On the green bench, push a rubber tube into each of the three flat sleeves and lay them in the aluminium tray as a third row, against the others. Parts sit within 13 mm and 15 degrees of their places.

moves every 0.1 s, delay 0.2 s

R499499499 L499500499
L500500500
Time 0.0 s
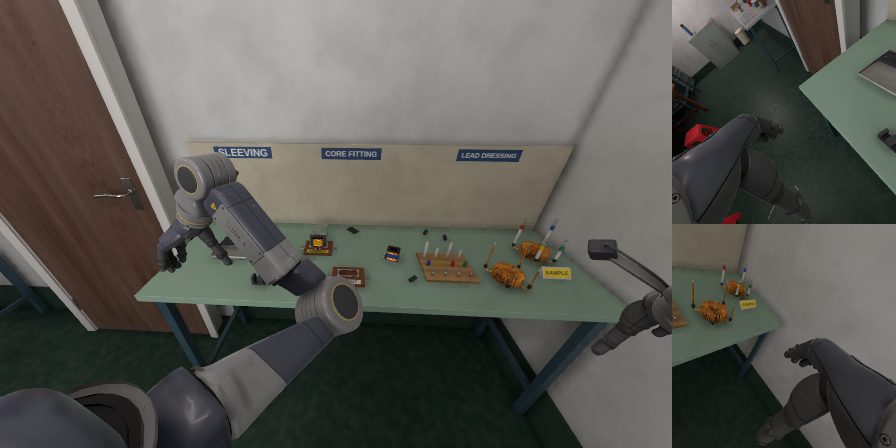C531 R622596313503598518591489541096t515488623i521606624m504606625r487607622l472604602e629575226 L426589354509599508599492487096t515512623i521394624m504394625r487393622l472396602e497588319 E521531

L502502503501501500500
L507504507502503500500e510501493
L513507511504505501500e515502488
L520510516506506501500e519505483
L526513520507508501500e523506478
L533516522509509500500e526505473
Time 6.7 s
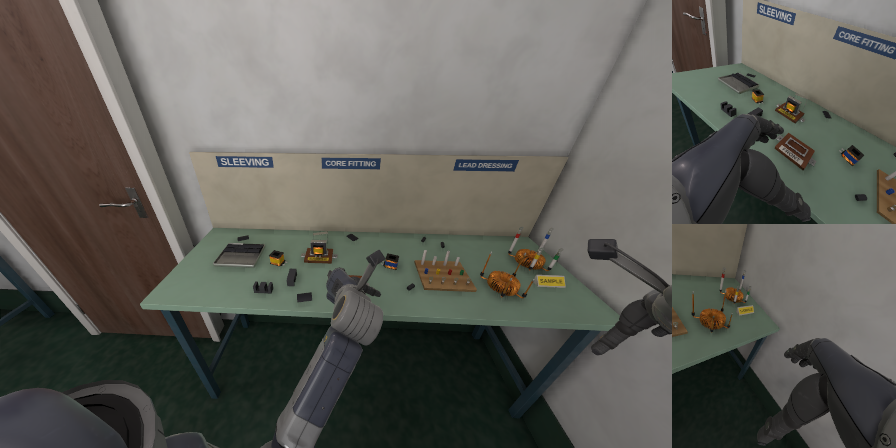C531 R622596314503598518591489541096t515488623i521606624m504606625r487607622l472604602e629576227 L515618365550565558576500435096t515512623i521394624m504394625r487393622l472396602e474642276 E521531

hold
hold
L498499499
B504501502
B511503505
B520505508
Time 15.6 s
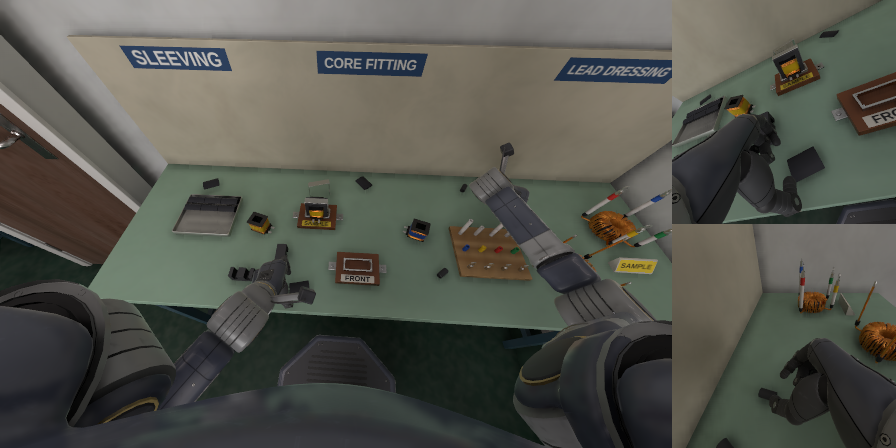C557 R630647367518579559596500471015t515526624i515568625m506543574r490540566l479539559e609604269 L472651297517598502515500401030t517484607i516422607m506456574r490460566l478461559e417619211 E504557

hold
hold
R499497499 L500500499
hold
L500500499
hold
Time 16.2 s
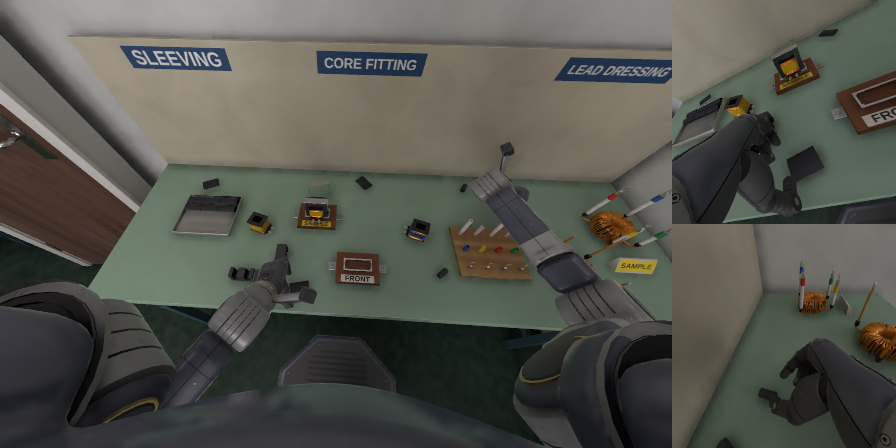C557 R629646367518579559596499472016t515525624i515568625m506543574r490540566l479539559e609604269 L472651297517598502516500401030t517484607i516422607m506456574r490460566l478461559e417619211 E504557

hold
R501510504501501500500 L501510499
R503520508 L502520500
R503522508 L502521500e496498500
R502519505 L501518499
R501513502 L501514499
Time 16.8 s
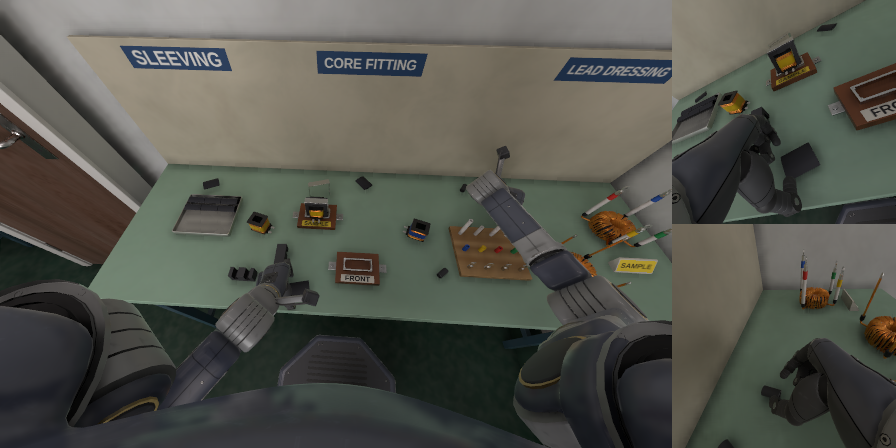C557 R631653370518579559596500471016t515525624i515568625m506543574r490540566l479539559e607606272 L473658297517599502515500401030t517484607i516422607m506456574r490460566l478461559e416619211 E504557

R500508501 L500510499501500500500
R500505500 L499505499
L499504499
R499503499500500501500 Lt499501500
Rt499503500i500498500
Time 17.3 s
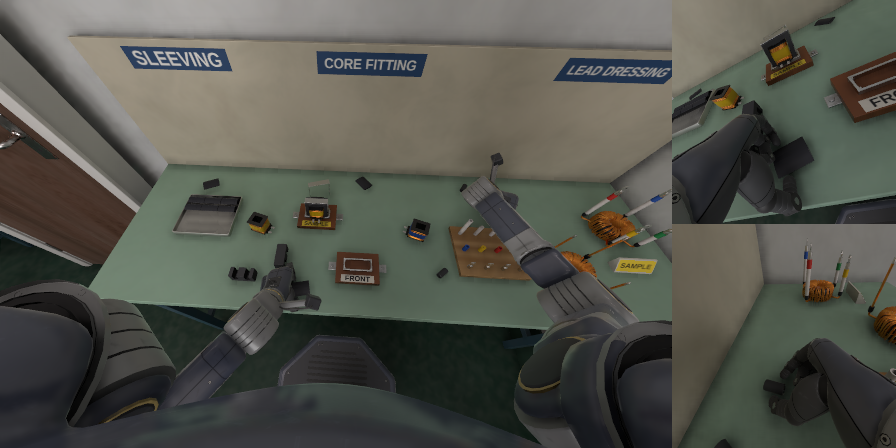C557 R631658372518578559596500471016t516525624i515568625m506543574r490540566l479539559e605607273 L474662298517598503515501401029t517483607i516422607m506456574r490460566l478461559e416618211 E504557

Rt500507499i501494499m500500498r500500497l500500498
Rt500508498i501492498m500500497l501500497
Rt499507499m500500497r500500497 Lt500496500i501504500
R499501500t499504499i500496499m500500497r500500497l501501497 Lt500495500i500505500
R500500499m500500497r500500497e502497501 L499503500i500505500
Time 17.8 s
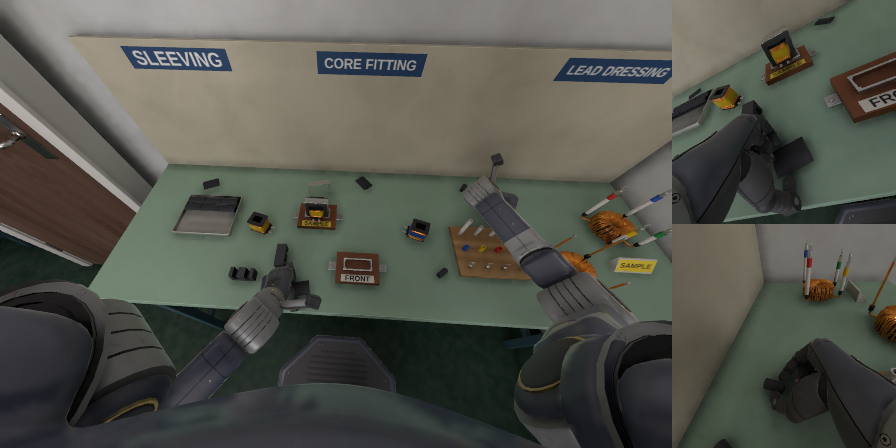C557 R631658372518578560596500471006t517531623i516561624m506543571r490540563l479539557e605607273 L474662298518598503515500401029t516483607i516423608m506456574r490460566l478461559e416618211 E504557

Rt498503499i500497500m500500497r500500497l500500498 L499502500t500496500i500505500
Rm500500497r500500497l500500498 Lt500497500i501505500
Rt499504500i500497500m500500497l500500498 Lt500497500i500505500
Rt499505499m500500497r500501497l500501498 Lt499500500i500501499
Rt499506499i500496499l500501498 Lt500498500i501503499m500500498r500500498l501500498
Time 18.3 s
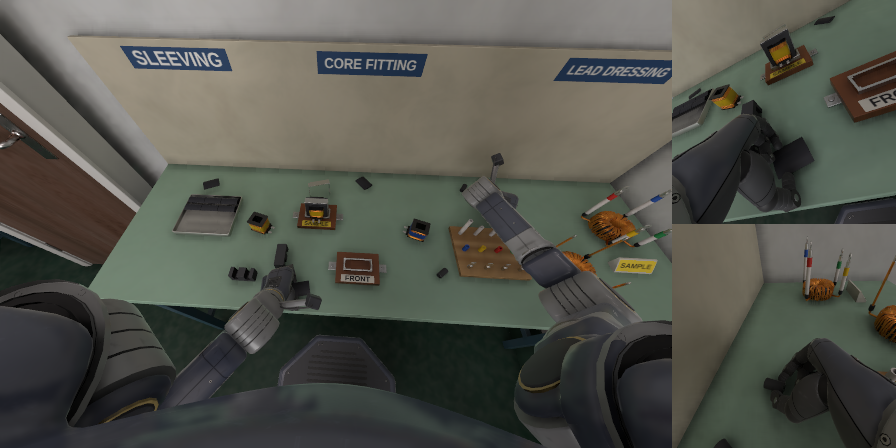C557 R631658372518578559596501471005t517532623i516560624m506543566r490540558l479540553e606606273 L474662298517598503515500401021t517479606i517430608m506456574r490460566l478461559e416618211 E504557

Rm500501498 Lm500500497r500500497
Rr499501499l500501499 Lt500496499i501504499m500500497r500500497l501500497
Lm500500497r500500497
R500499499 Lm500500497r500500497l500500498
R500495499t499506499i501495499m500501499r500502499 L499499499m500500497l500500498
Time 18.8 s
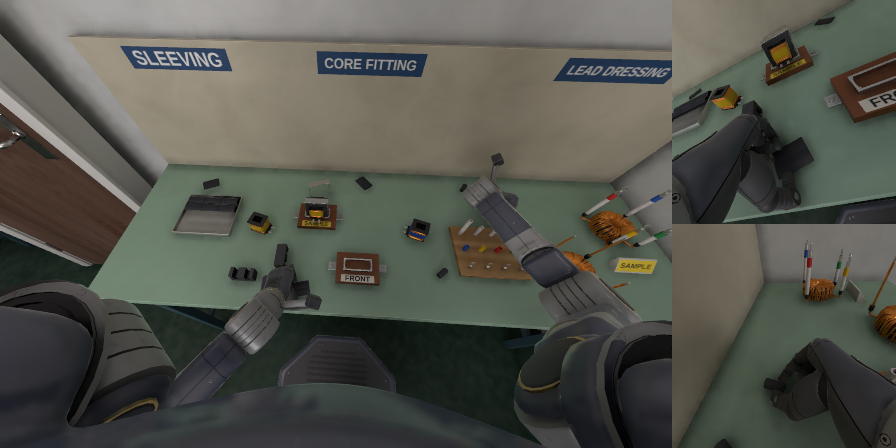C557 R631658372518578559596501471004t517533623i516560624m506544563r490542556l478542551e606606273 L474662298517598503515501401020t517478606i518430607m506456570r490460562l479461556e416618211 E504557

R499488499 L499495499
R493480498t500503499i500497499m500500501r500501500 L499491499m500500497r500499498l500499498
R486475496500499499500t501501500i500499500m500499502r500499502l501499502 L499488499t499499500
R478471494501494497500m500499503r500499503e508496493 L502485500t500499500i500502500m500500499
R472469493502489495500i500498500m500500503r500499503l501499503e510496487 L506483502m500500501r499499500l500500501
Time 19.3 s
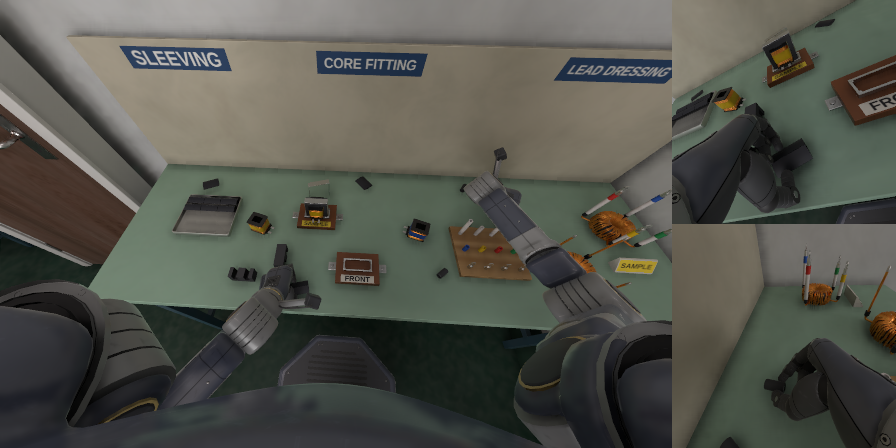C557 R627649370517578560596500473005t516533624i516561625m506544564r490542557l478541552e607605272 L473658297517598503516500401017t517476606i518433607m506456566r490459559l479460553e416618210 E504557

R468471492502486493500t500503499i500496499m500500503e509498485 L510480504502501499500t501498500r499499501
R465473492502484492500e508498486 L511477506503502497500t500498500i500502500m500500502
R462476491501484493500t500504499i501495499e508497488 L510476509504503497500r500500501
R461478490502484493500t500505499i501494499m500500499r500500499l500500499e507496490 L509476511505503497500i500503500
R461480490502484492500t500506498i501494498m500500498 L509477512505502497500t500498500
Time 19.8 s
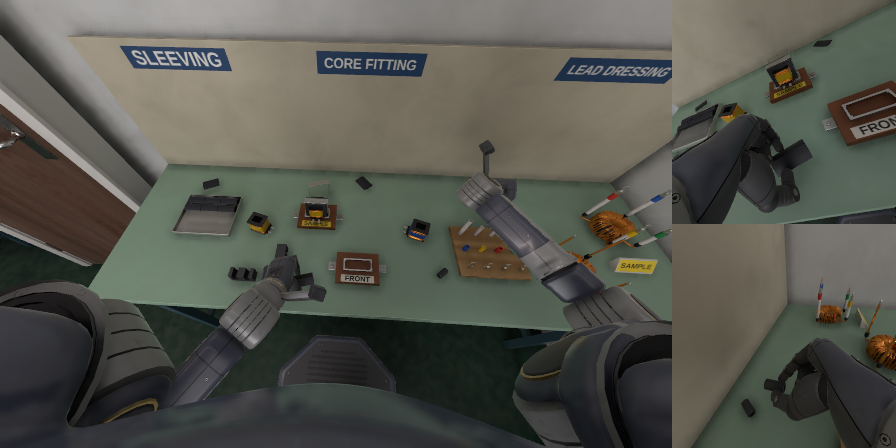C557 R608634366510575566599487500004t516533624i516560625m506544567r490542559l479540554e612603264 L479646301521598507512505401014t517474606i518435607m506456568r490459560l478460554e420624216 E504557

R460481491502484493500t501507498i501493497m500501497r500501498l500501498 L508477514505502496500
R459483491502484493500r500501498e504495497 L507479517505502496500i500502500
R459484490502484493500t501507498i501493498m500501498r500501498l500501498e505493500 L506480518505503497500t500498499
R459485490502484493500t500506499i500495499e504493501 L505481519505503497500i500503499
R458486490502484493500t500503500i500498500m500500501l501500500e502494504 L504482520505502496500
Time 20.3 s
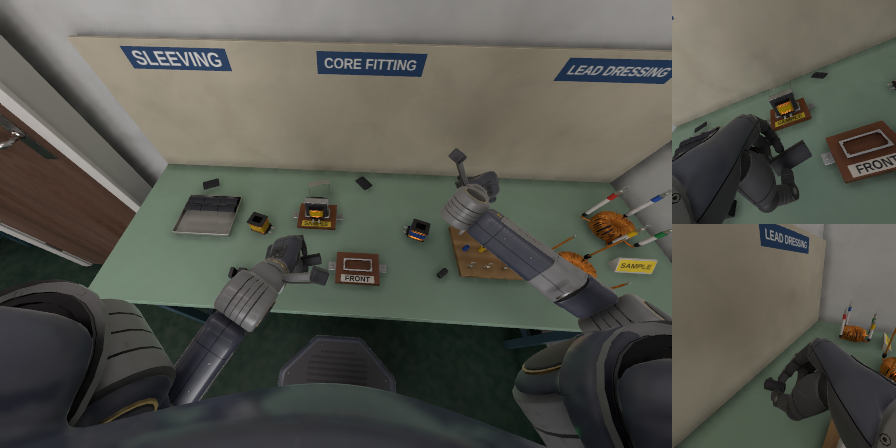C557 R588625362500572570593474526004t516533624i516559624m506545564r490543557l478541552e615601262 L483635310527595514509512401012t517473606i517435608m506456568r490459560l478460554e428630224 E504557

R457487490502484492500m500499502r500499502l501499502e502493507 L502484522506502496500
R458489490502484492500m500499503r500499503e501494508 L501485523506502497500
R457489490502484493500i501496499m500499503l500499502e500494510 L499486524505502497500
R457489490502484493500e499493513 L497488524505503497500
R457490490502483493500e498492514 L495489525505503497500
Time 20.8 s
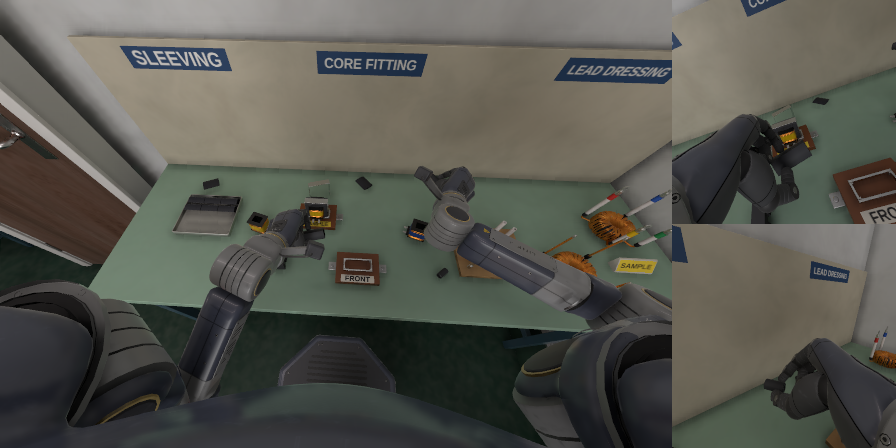C557 R562618356488570571574459553004t516533624i516560625m507544567r490542559l479540554e615598266 L485626324534591523505522403012t518473606i517435608m506456568r490459560l478460554e438635233 E504557

R457491490502484493500e496493516 L494490525505502496500
R457492490502484493500e494493519 L491492524505502496500
R456492490502484493500e493493520 L488493524506502497500
R456493490501484492500e491494521 L485494523506502497500
R457494490502484492500e489493522 L482496520505502497500
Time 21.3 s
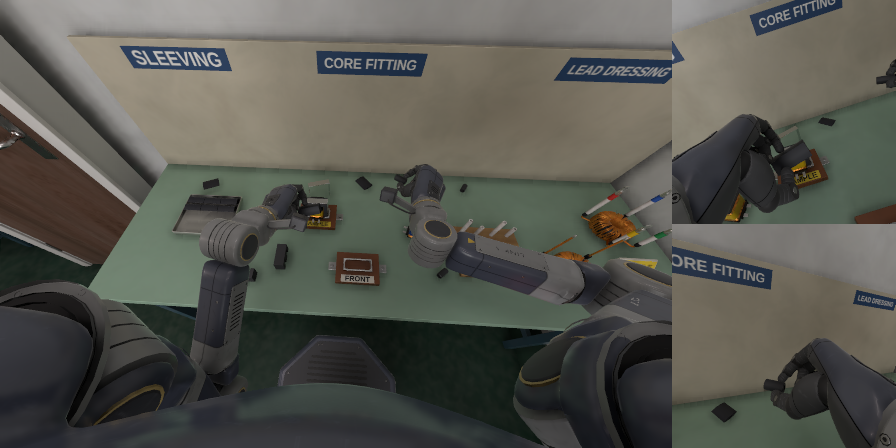C557 R540614352478570568551449569004t516533624i516560625m507544567r490542559l478540554e612594275 L481621337540587529502530405012t518473606i517435608m506456568r490459560l478460554e447637240 E504557

R457495490502484493500e488492523 L483499514504502497500
R456495490502484493500e486493523 L486499508504502497500
R456495490502484493500e484492523 L492499503
R456497490502484493500e483491523
R456498490502484493500e481492523
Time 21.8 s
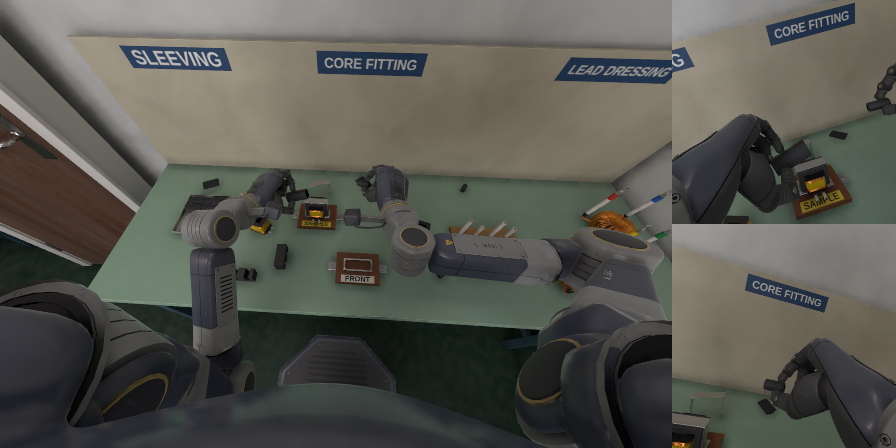C557 R516611346468572562520441578004t516533624i516560625m507544567r490542559l478540554e605590288 L474620345546583533500537407012t518473606i517435608m506456568r490459560l478460554e450637243 E504557

R458499491502484493500e481491521
R466501492501485494500e487490515
R477502494501488495500t501505499i500495499r500500501l501500501e493489510
R488501496501493497500
hold
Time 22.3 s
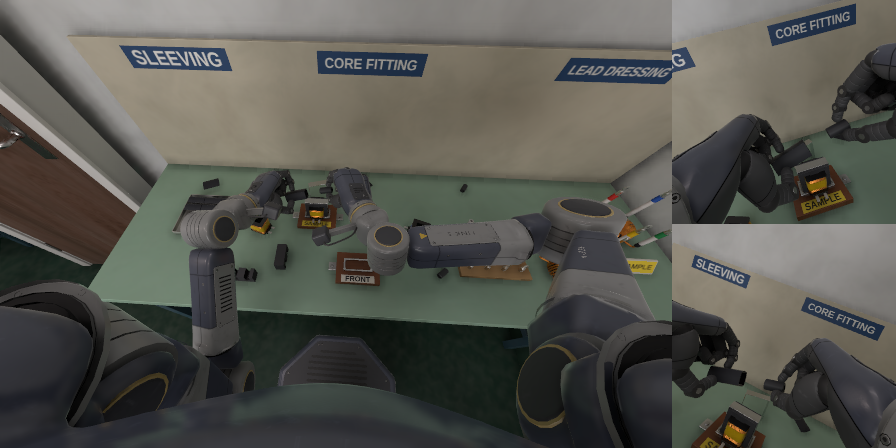C557 R495612342461575554491439578004t516533624i516560625m507544567r490542560l479540554e596584298 L474620345545583533501537407012t518473606i517435608m506456568r490459560l478460554e450637243 E504557

R500500499500499500500
hold
hold
hold
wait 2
R501500499
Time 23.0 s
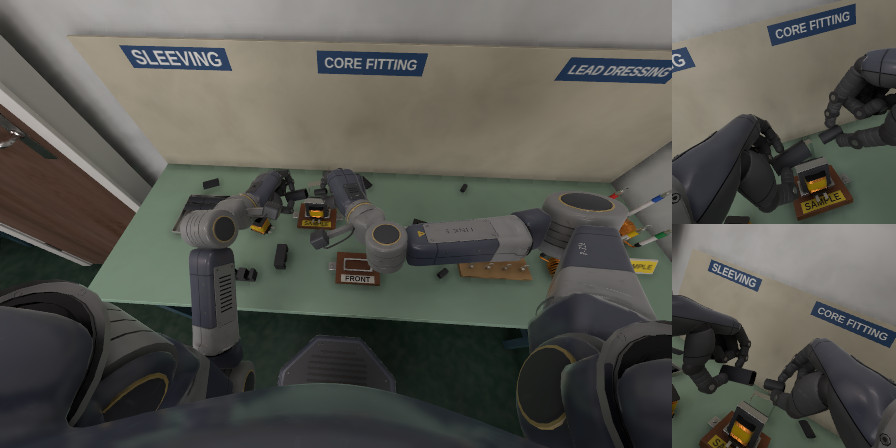C557 R494612342460575553488438578004t517533624i516560625m507544567r490542560l479540555e596584299 L474620345545583533501537407012t518473606i517435608m506456568r490459560l478460554e450637243 E504557

hold
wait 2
R493500500499497500500
R487500501498495500500t500503499m500500501
R488500500499496500500
R491501499
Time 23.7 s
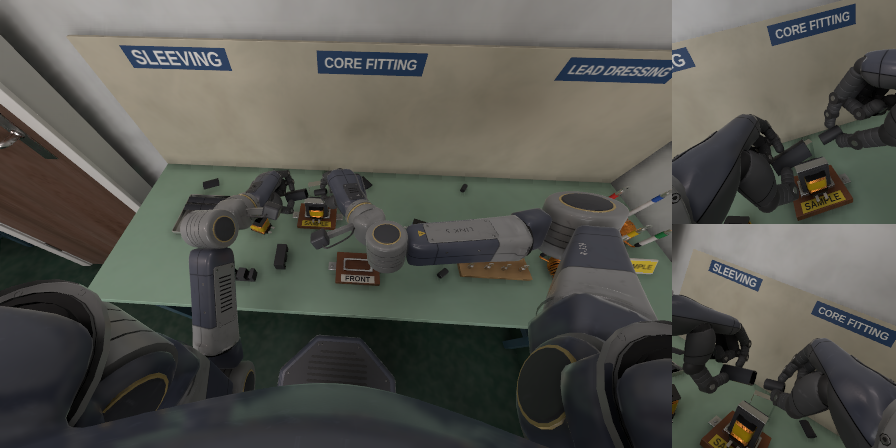C557 R493612342459576551486439578004t517533624i516560625m507544567r490542560l479540555e595583299 L474620345545583533501537407012t518473606i517435608m506456568r490459560l478460554e450637243 E504557

R493502499
R493502499
R492502499
R492502499e492500505
R494501499
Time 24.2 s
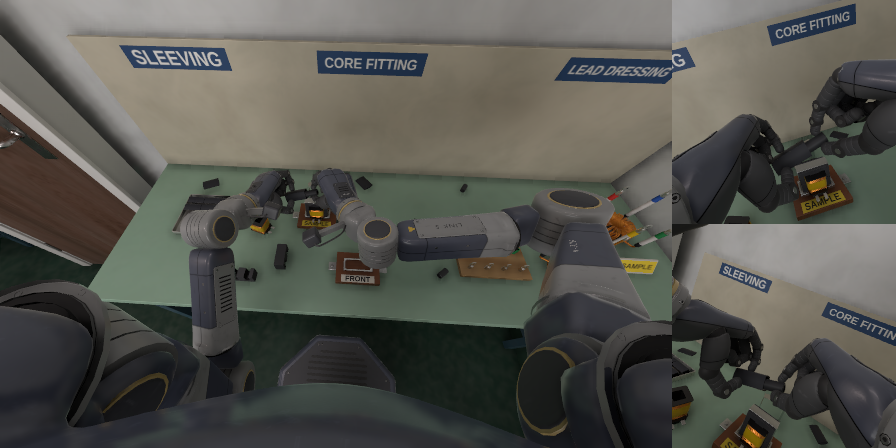C557 R488613342458576550484440578004t517533624i516560625m507544568r490542560l479540555e592585301 L474620345545583533501537407012t517473606i517435608m506456568r490459560l478460554e450637243 E504557

R496501499t500503499i500497499
R498500499t500501500i500499500
Rt500499500i500501500
Rt500498500i500502500
Rt500497500i500503500
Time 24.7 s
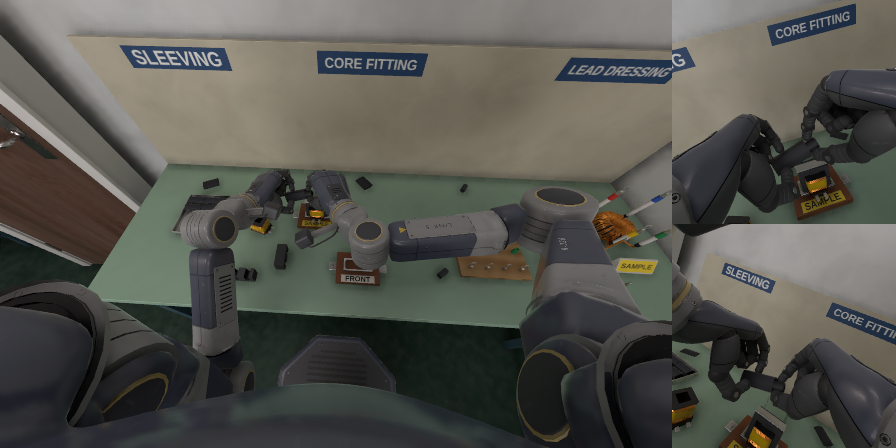C557 R485614342458576550484440578005t516532625i515561626m507544568r490542560l479540555e589585302 L474620345545583533501537407012t518473606i517435608m506456568r490459560l478460554e450637243 E504557

Rt500496500i499504500 Lt500499500i501504498
Rt499495500i499506500m500500502r500500502l500500502
Rm500499503r500498503
Ri500503500m500499504r500498503
Rm500500502r500499503l500500502
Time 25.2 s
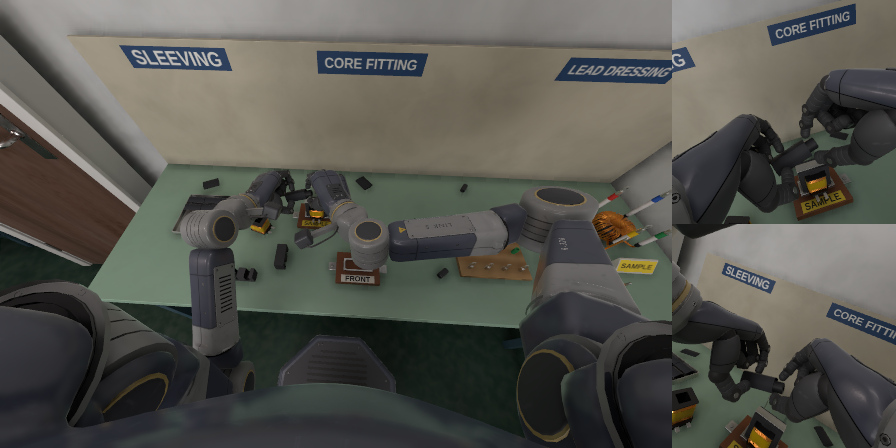C557 R485614342458576550484440578013t516527625i515566625m507544570r490542562l479540556e590585302 L474620345545583533501537407012t518473607i518435608m506456568r490459560l478460554e450637243 E504557

R501500499500500501500m500500502
R505499499500499506500m499501502r500500502
R510498499500499511500l500499501
R512501495501499515500e522520475
R511505492501499516500
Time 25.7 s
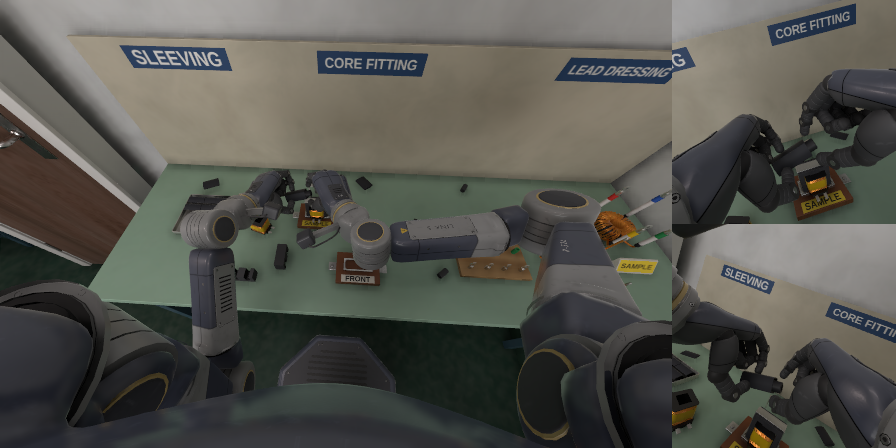C557 R487614342451572549488439578016t516525625i515568626m506543574r490540566l479540558e594588298 L474620345546583533501537407012t518473607i518435608m506456568r490459560l478460554e450637243 E504557

R507508490500499517500l500500501
R502509491500499517500
R496508494501499516500
R491506498501499515500e493526482
R488505499500499510500e490517493
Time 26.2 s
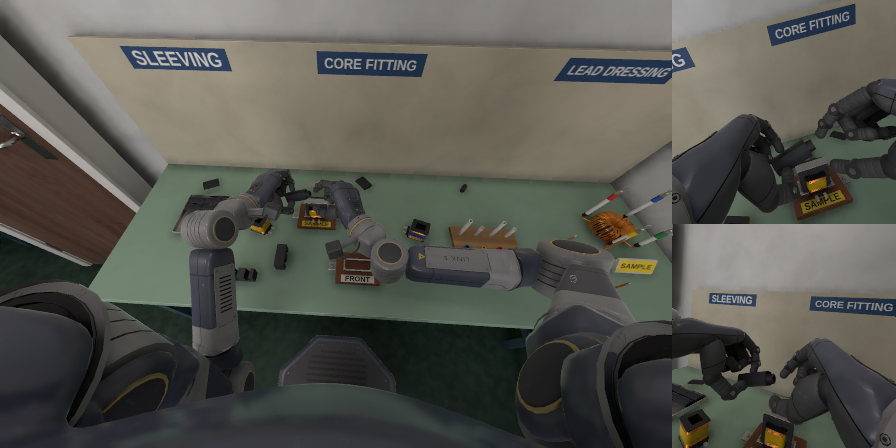C557 R489617339432555549505437578016t516525625i515569626m506544574r490540566l478539560e600605282 L474620345545583533501537407012t518473607i518435608m506456568r490459560l478460554e449637243 E504557

R488504499
R490502499
R492501500
R495501500
R497500499
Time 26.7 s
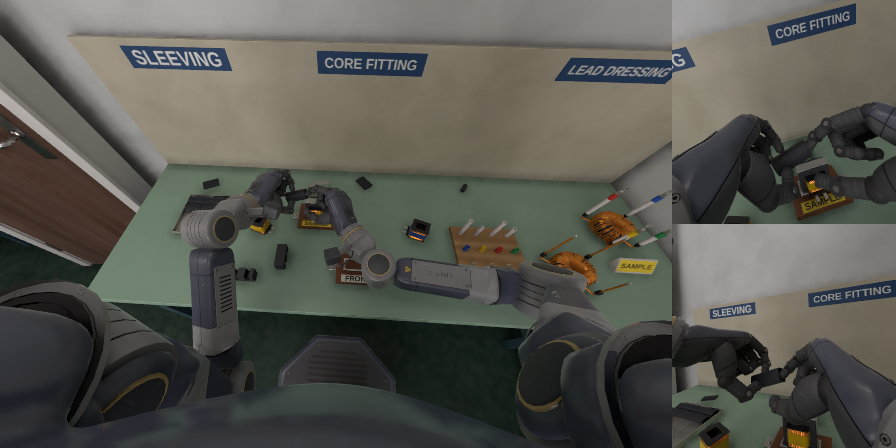C557 R483619339426546548512438578016t515525625i515569626m506544574r490540566l478539560e595611281 L474620345545583533501537407012t518473607i518435608m506456568r490459560l478460554e450637243 E504557

L500500499
hold
hold
hold
R508497499 L498500499
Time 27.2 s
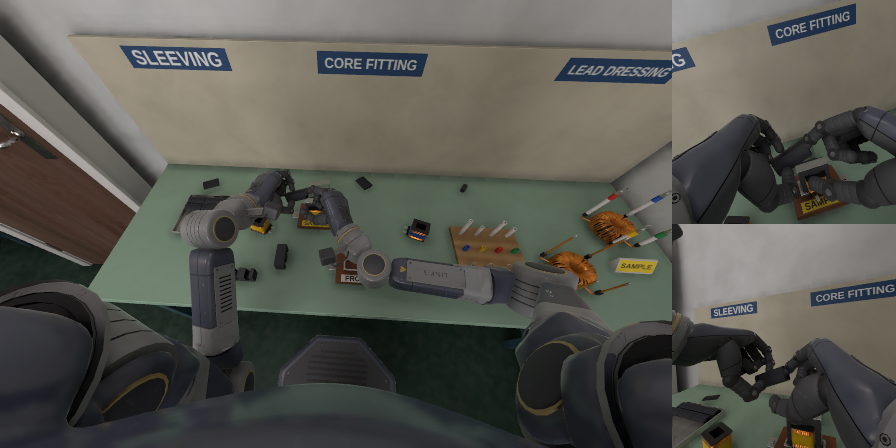C557 R482619339426546548512438577016t515525625i515568626m506544574r490540566l478539560e594611281 L474620345545583533501537407012t518473607i518435608m506456568r490459560l478460554e450637243 E504557

R515495499500501500500 L495501499
R520497500499506502500 L490503500500500502500
R524500502497512504500e505507486 L484504501500501503500
R529501504496515505500e504508483 L477505502499501504500
R534502507496516505500e505508480 L472507503499500505500
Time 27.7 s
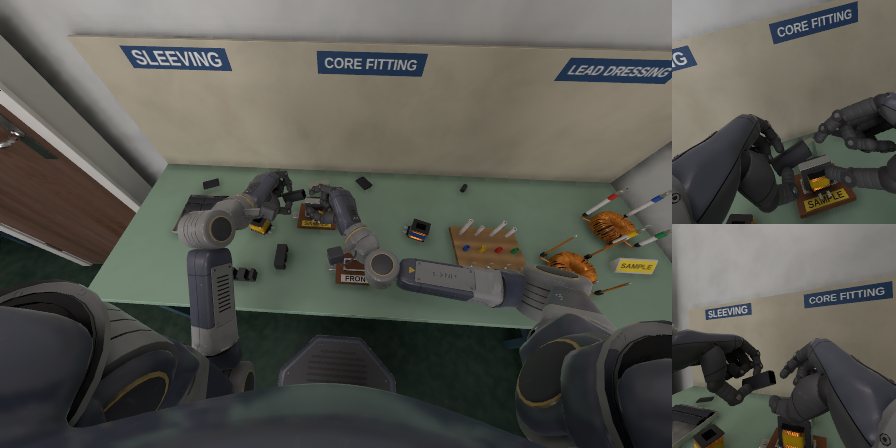C557 R489618339428545552518439577016t515525625i515568626m506544574r490540566l478539560e598611276 L471622345544584533500537407012t518473607i518435608m506456568r490459560l478460554e450637243 E504557

R537503508497517506500e505508480 L470507504499500504500
R537504509497517506500 L470507503499500504500
R536504510496517505500 L470507503499500505500t499498498i500503499
R536505510496517505500 L470508503499500505500
R536505510496517506500 L471507504499501505500
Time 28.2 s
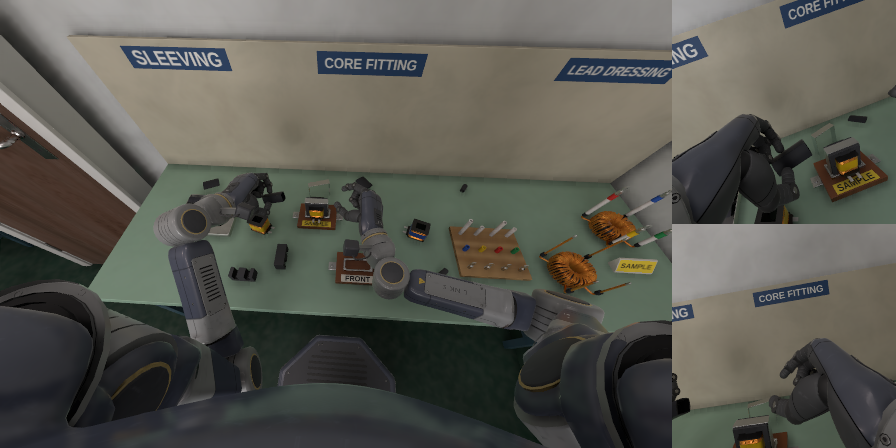C557 R509620345442543570548448571016t515525625i515568626m506544574r490540566l478539560e600616266 L455626347537587531496535406012t518473607i518435608m506456568r490459560l478460554e453637250 E504557

R536505510496517506500 L471508503499501505500
R536505511496517505500e496507491 L471508503499500504500
R535506511496516505500 L470509503500500504500
R535506511497516505500 L470509504500500505500
R535506511497517506500 L471510503499500505500
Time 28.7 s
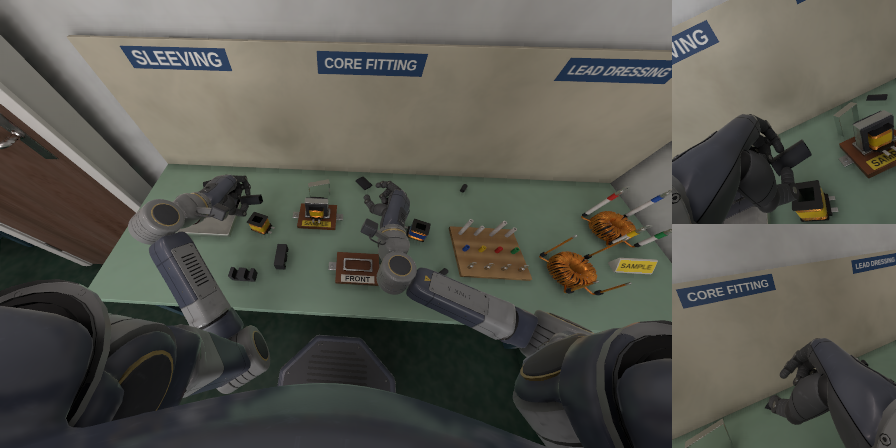C557 R530623351462543582573460555016t515525625i515568626m506544574r490540566l478539560e598620259 L438630349530591529492533406012t518473607i517435608m506456568r490459560l478460554e454636259 E504557

R535506511496517506500 L472511503499500505500
R535507511496517505500e488508500 L472511503499500505500
R535507512496517505500e488507503 L472512503499500504500
R535507512496517506500e487506505 L473514503499500504500
R535508512496517506500e488504508 L475517502499501505500
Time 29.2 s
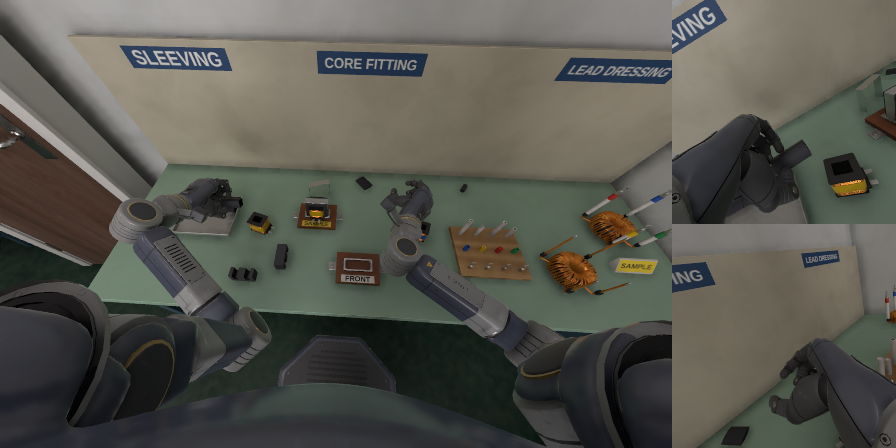C557 R551627358485547587591472531016t515525625i515568626m506544574r490540566l478539560e592625256 L422637352522594528489531405012t518473607i517435608m506456568r490459560l478460554e452634267 E504557

R535507512496517505500e491501513 L477518502499500505500
R534507512496517505500e493499517 L483515502500500504500
R534508513497517505500e495496519 L489512501500500504500
R535509513497517505500e497494521 L495507499
R535509513496516506500e498492522
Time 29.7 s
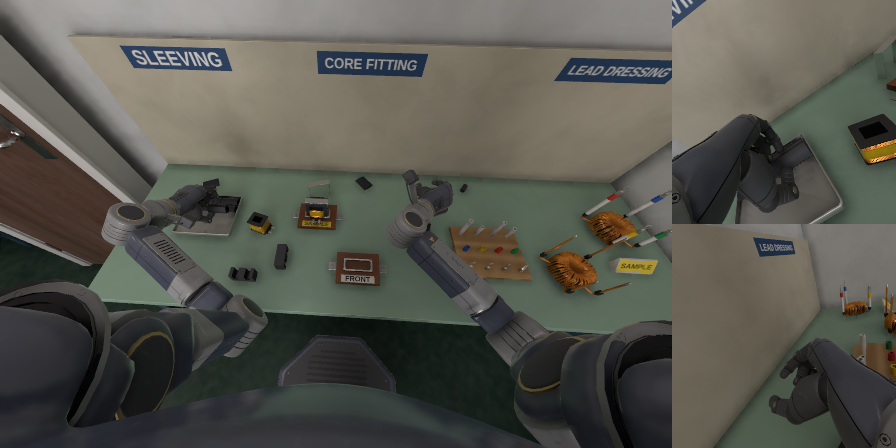C557 R573632366510553584599484499016t515525625i515568626m506544574r490540566l478539560e587625263 L410647353514595526486528405012t518473607i517435608m506456568r490459560l478460554e450633271 E504557

R535509513496516506500e498490524
R534510513496517505500e498489525
R534511513496517505500e497488526
R534512513496517505500e496486526
R533514512497517506500e495484527
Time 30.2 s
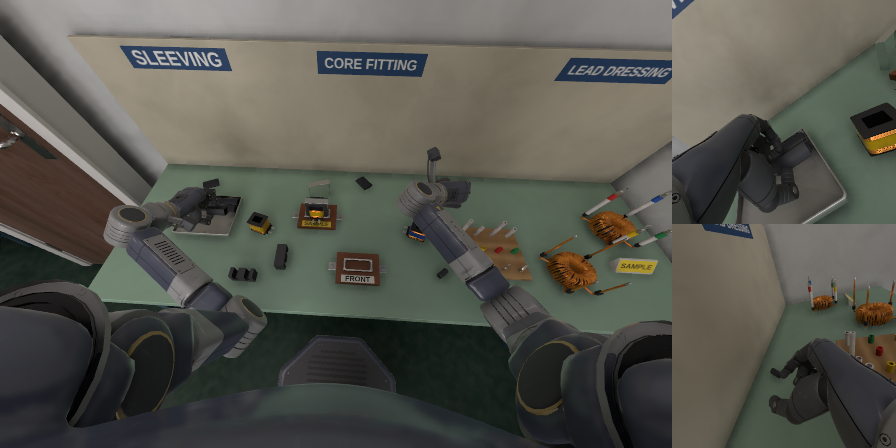C557 R591638373527560575596493471016t515525625i515568626m506544574r490540566l478539560e586620276 L409647353513596526486528405012t518473607i517435608m506456568r490459560l478460554e450634270 E504557

R531515512497516506500
R525513509496514505500 L500499499
R517510505497512504500
R508506502498508502500
hold
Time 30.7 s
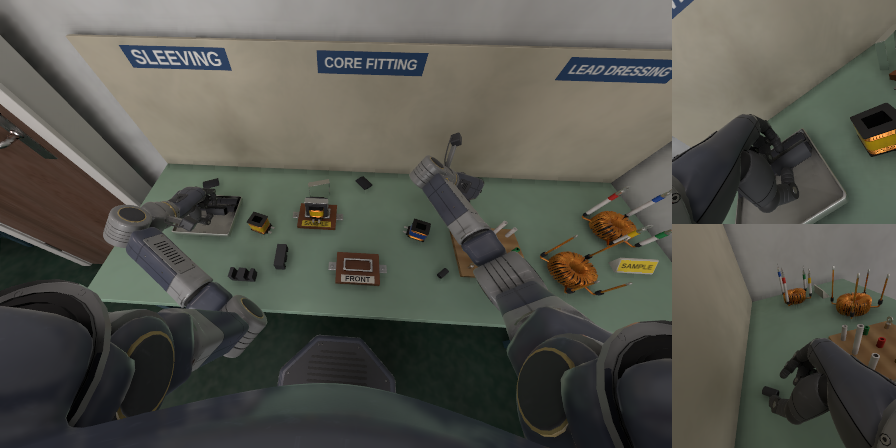C557 R608646379542569559582500443016t515525625i515568626m506544574r490540566l478539560e582612289 L409647353513596526486528405012t518473607i517435608m506456568r490459560l478460554e450634270 E504557

hold
hold
hold
hold
R504509503 L500509502
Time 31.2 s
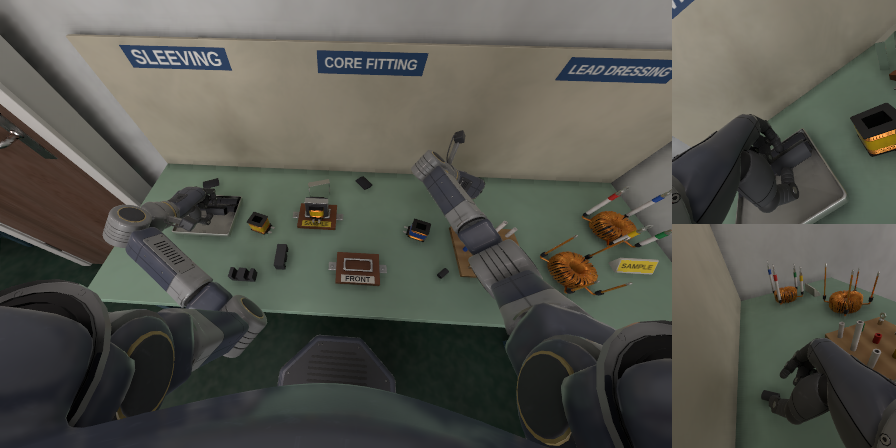C557 R609647379543570558581499441016t515525625i515568626m506544574r490540566l478539560e581611291 L409647353513596526486528405012t518473607i517435608m506456568r490459560l478460554e450634270 E504557

R507518506501500500500 L500517504
R506519506 L501519504
R504516505t500505500i500495500 L501516503499500500500
R502512502 L500512501
R501508500t499505500i500494500 L500507500t499499500
